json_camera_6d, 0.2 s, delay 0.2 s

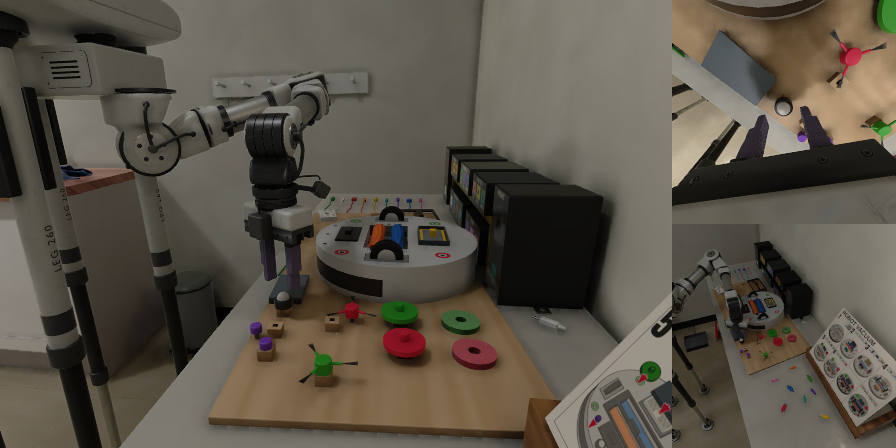R -89 86 616, 3 96 29, 77 17 -62, 46. Base. Camera 339, -2 -96 -29
{"arm": {"position": [-0.089, 0.086, 0.616], "rotation": [0.642, -0.237, 0.730, 0.767, 0.166, -0.620], "gripper": 0.046}, "base": [0.000, 0.000, 0.000]}

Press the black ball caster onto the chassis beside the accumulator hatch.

{"arm": {"position": [-0.088, 0.104, 0.621], "rotation": [0.641, -0.237, 0.730, 0.767, 0.166, -0.620], "gripper": 0.046}, "base": [0.000, 0.000, 0.000]}
